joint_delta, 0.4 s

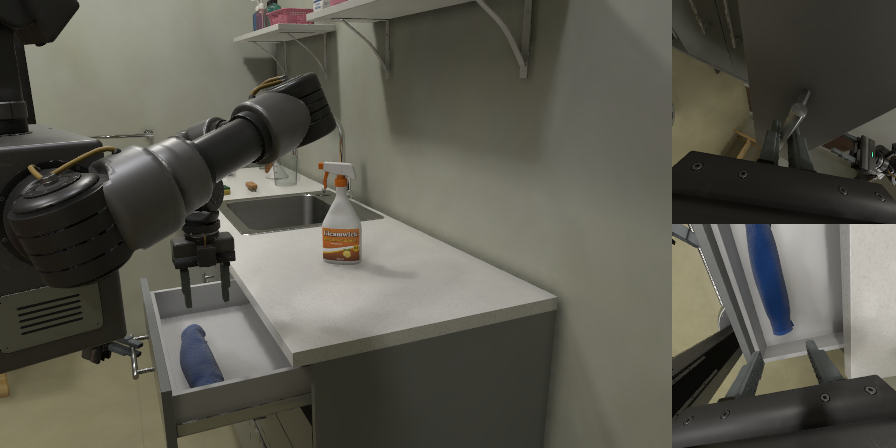R joints 107 -9 -100 116 -71 9 140, 344 42 985, 0 0 -100, 97 -26 0, 60. L joints 27 70 -121 110 51 26 -43, 266 283 803, 56 -80 -21, 26 -7 96, 12. Torso joints 751. Base. Camera -55 -881 1392, 59 76 -26, 79 -62 -2

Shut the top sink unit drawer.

R499501499497500501496500 L558473543482437457551488 B500500500
